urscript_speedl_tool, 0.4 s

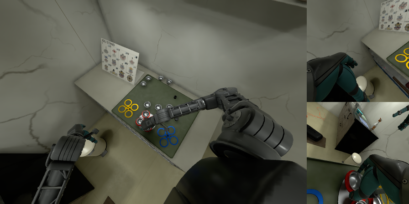R -45 776 184, -6 98 16, -94 0 -34, 41, tips 15 8 125, 15 85 125, 6 43 74, -10 40 66. L -346 566 95, 0 100 0, 76 0 -65, 96, tips 15 12 123, 21 -106 124, 4 -106 125, -13 -107 122. Base. Camera 1673, 0 89 45, 100 0 0

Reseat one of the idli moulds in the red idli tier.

speedl(in_tool([0.000, 0.000, 0.000, 0.00, 0.00, 0.00]), a=5) # right
rq_move(154) # right
set_thumb([0.002, 0.008, -0.002]) # right
set_index([0.000, -0.008, 0.000]) # right
set_middle([0.000, 0.000, 0.000]) # right
set_ring([0.000, 0.000, 0.000]) # right
speedl(in_tool([0.000, 0.000, 0.000, 0.00, 0.00, 0.00]), a=5) # left
rq_move(0) # left
set_thumb([0.000, 0.000, 0.000]) # left
set_index([0.000, 0.000, 0.000]) # left
set_middle([0.000, 0.000, 0.000]) # left
set_ring([0.000, 0.000, 0.000]) # left
set_base([0.000, 0.000, 0.000])
